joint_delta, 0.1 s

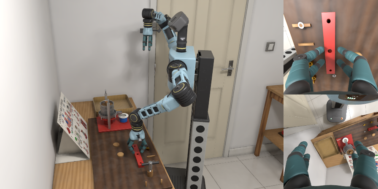R joints 151 43 -99 113 -35 103 163, 280 -130 526, 0 0 -100, 0 100 0, 112, tips 19 -66 131, 19 66 131, -19 66 131, -19 -66 131. L joints 80 103 -119 122 -110 57 43, 271 430 61, 0 0 -100, 95 31 0, 32, tips 19 24 131, 19 -24 131, -19 -24 131, -19 24 131. Torso joints 776. Base. Camera 87 1698 967, 11 -91 -40, -99 -13 1

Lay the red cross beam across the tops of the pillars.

R500500500500499500500500 L496505488486500481508501t500500500i500500500m500501500r500500500
